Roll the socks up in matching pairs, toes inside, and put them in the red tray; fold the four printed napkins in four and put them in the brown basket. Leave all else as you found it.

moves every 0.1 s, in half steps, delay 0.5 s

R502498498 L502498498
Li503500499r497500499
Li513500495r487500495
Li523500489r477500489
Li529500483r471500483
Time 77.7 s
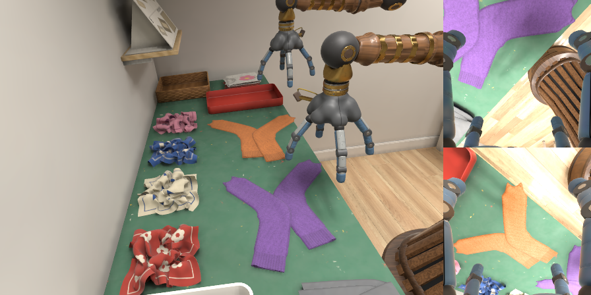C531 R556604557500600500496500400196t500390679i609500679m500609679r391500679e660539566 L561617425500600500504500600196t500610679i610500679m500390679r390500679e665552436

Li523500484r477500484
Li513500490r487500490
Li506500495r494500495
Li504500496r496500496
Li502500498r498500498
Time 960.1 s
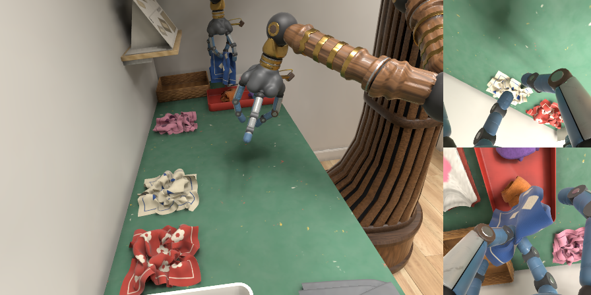C531 R489597635499600500423500436000t500489679i593500679m500508674r407500679e568493697 L510605461466594507592534483026t500523679i646500657m500477679r354500657e608566389

hold
hold
R498500530500512500500
R492500563500522502500
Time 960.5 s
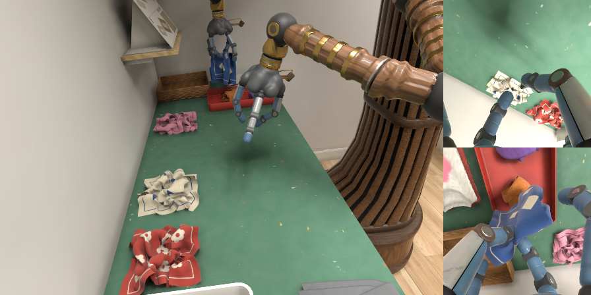C531 R489597635499600500423500436000t500489679i593500679m500508674r407500679e568493697 L510605461466594506592534483026t500523679i646500657m500477679r354500657e608566389

R491500577498526504500e529504520
R491498577498526504500e529502518
R491498575500526504500e525504516
R490498571500526504500e521506515
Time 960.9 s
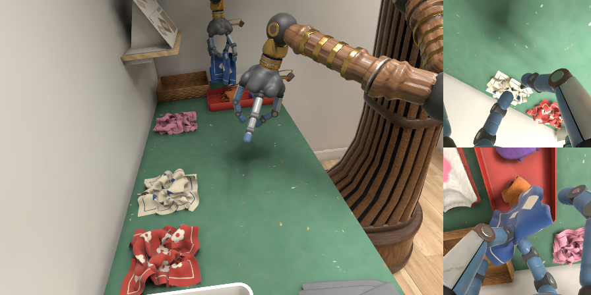C531 R489597637500600500421500439000t500489679i593500679m500508674r407500679e569494698 L510605461467594507592534483026t500523679i646500657m500477679r354500657e608566389

R490500573500526504500e519508515
R490500569500524502500e517508513
R495498542500514502500e506504506
hold
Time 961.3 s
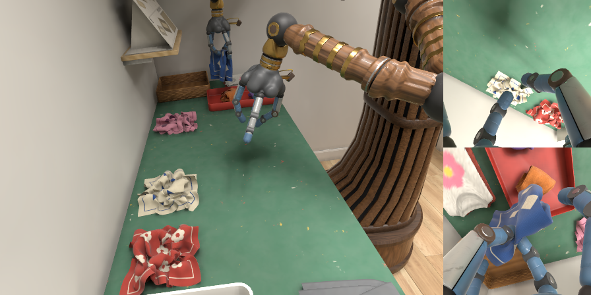C531 R487597654497600500410497456000t500489679i593500679m500508674r407500679e576494703 L510605462466594506592534483026t500523679i646500657m500477679r354500657e608566389

Rm500486490
R504498498
hold
hold
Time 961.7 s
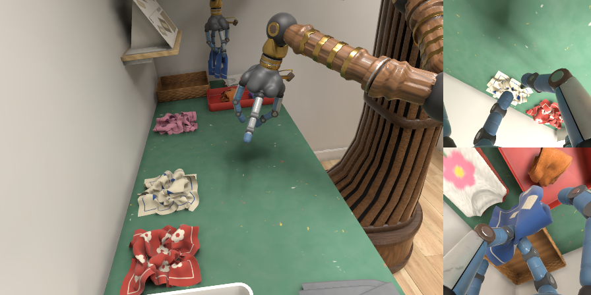C531 R484597668495600499404495471000t500489679i593500679m500508674r407500679e580495705 L510605462466594506592534483026t500523679i646500657m500477679r354500657e608566389

hold
hold
hold
hold
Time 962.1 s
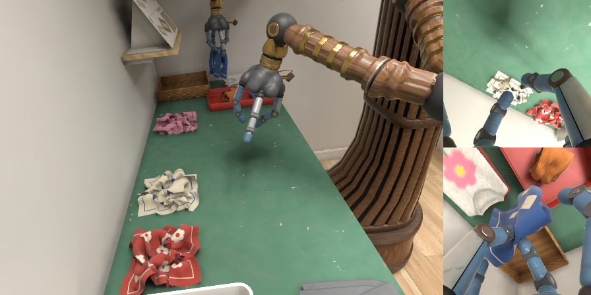C531 R484597668495600500404495471000t500489679i593500679m500508674r407500679e580495705 L510605461467594506592534483026t500523679i646500657m500477679r354500657e608566389

hold
hold
hold
hold
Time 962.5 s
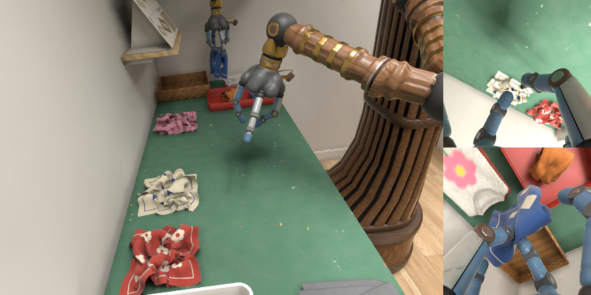C531 R484597668495600500404495471000t500489679i593500679m500508674r407500679e580495705 L510605461466594506592534483026t500523679i646500657m500477679r354500657e608566389

hold
hold
hold
hold
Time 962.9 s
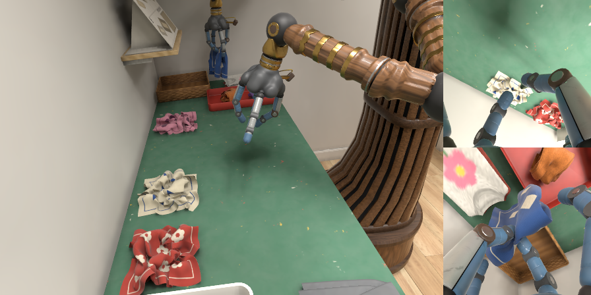C531 R484597668495600500404495471000t500489679i593500679m500508674r407500679e580495705 L510605461466594506592534483026t500523679i646500657m500477679r354500657e608566389

hold
hold
hold
hold
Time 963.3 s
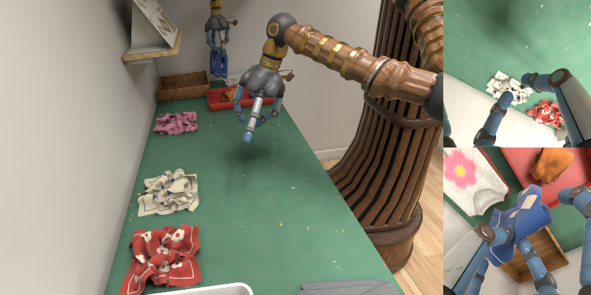C531 R484597668495600500404495471000t500488679i593500679m500508674r407500679e580495705 L510605461466594506592534483026t500523679i646500657m500477679r354500657e608566389

hold
hold
hold
hold
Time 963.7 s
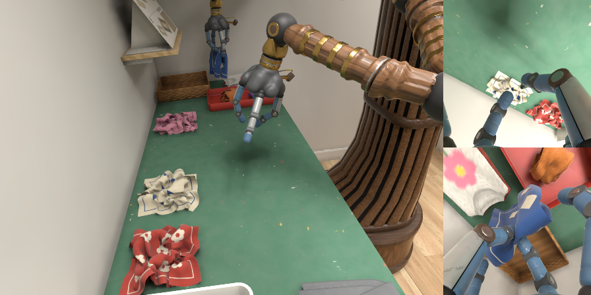C531 R484597668495600500404495471000t500488679i593500679m500508674r407500679e580495705 L510605461466594506592534483026t500523679i646500657m500477679r354500657e608566389

hold
hold
hold
R502498504500502500500
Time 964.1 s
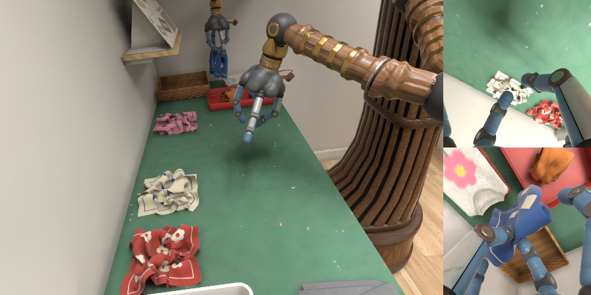C531 R484597668495600500404495471000t500488679i593500679m500508674r407500679e580495705 L510605461466594506592534483026t500523679i646500657m500477679r354500657e608566389

R499504522498506500500
R498508540498512502500
R499510550500514502500e506508506
R499508550500514502500
R497508548500512502500
